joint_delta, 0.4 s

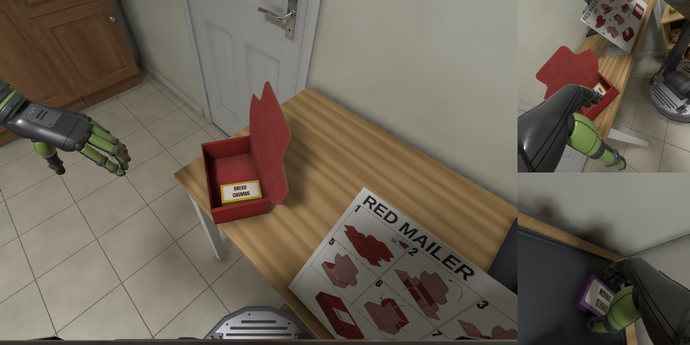R joints 74 98 -122 71 55 -40 80, 166 -793 826, -24 -5 -97, 21 -98 0, 70, tips 15 4 124, 21 90 126, 4 89 125, -12 90 121, -28 91 108. L joints 55 76 -46 102 119 -86 -65, 380 320 1035, -1 -1 -100, 1 100 -1, 96, tips 16 13 123, 21 -106 124, 4 -106 126, -13 -107 122, -27 -101 104. Torso joints 460. Base. Head 0 54. Camera 95 -2 1419, 59 0 -81, 0 -100 0

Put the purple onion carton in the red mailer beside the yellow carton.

R490486483487504519517487t500507500i500495500m500492500r500492500l500492501 L500499500500500500501500t499499501i500501500m500500500r500500500l499497498 B500500500
